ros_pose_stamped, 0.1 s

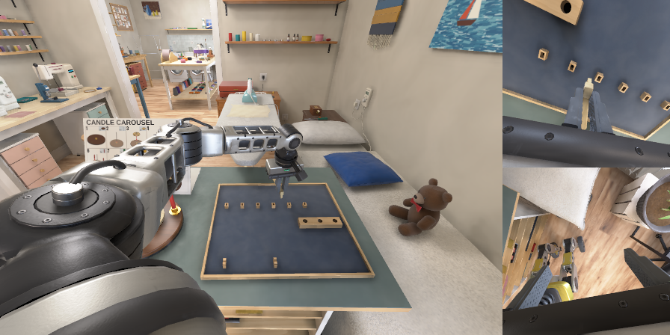R 300 -320 454, 0 0 -100, 0 -100 0, 110. L 521 409 93, 8 10 -99, -87 49 -2, 11. Base. Head 50 34. Camera 97 68 538, 53 63 -56, 77 -64 0
right_pose: {position: {x: 0.3003, y: -0.3198, z: 0.4544}, orientation: {x: 1.000, y: 0.000, z: 0.000, w: 0.000}}
right_gripper: {position: 0.1100}
left_pose: {position: {x: 0.5206, y: 0.4088, z: 0.0928}, orientation: {x: -0.506, y: 0.860, z: 0.023, w: 0.060}}
left_gripper: {position: 0.0113}
base: {forward: 0.0000, left: 0.0000, turn_left: 0.000}
head: {pan: 0.871, tilt: 0.593}

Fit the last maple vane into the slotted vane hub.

right_pose: {position: {x: 0.3002, y: -0.3198, z: 0.4543}, orientation: {x: 1.000, y: 0.000, z: 0.000, w: 0.000}}
left_pose: {position: {x: 0.4896, y: 0.4242, z: 0.1118}, orientation: {x: -0.574, y: 0.817, z: 0.030, w: 0.053}}
left_gripper: {position: 0.0000}
